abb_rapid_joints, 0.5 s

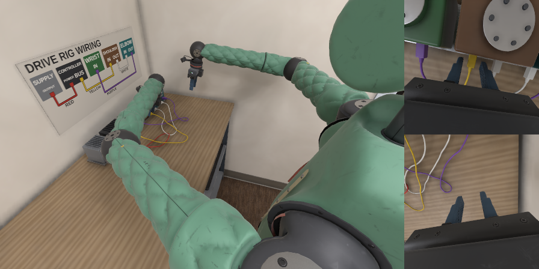R joints 81 56 -75 91 83 -87 10, 878 -407 990, 16 8 -98, 42 -91 0, 36. L joints 79 -2 -80 53 55 -87 79, 1001 -169 873, 31 14 -94, 42 -91 0, 36. Torso joints 631. Base. Camera 137 334 1485, 52 -57 -64, -74 -67 0
T_ROB_R: MoveAbsJ [81.4,55.5,-75.0,91.1,83.1,-87.4,9.8], vmax, fine, tool0;
T_ROB_R: g_MoveTo 36.0;
T_ROB_L: MoveAbsJ [78.5,-2.0,-80.2,52.8,54.7,-86.5,78.8], vmax, fine, tool0;
T_ROB_L: g_MoveTo 36.0;
Set_torso [631.4];
Set_base [0.0,0.0,0.0];

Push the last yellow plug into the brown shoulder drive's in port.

T_ROB_L: MoveAbsJ [80.7,-0.4,-79.0,61.5,56.0,-92.6,83.7], vmax, fine, tool0;
Set_base [-0.1,0.0,0.0];
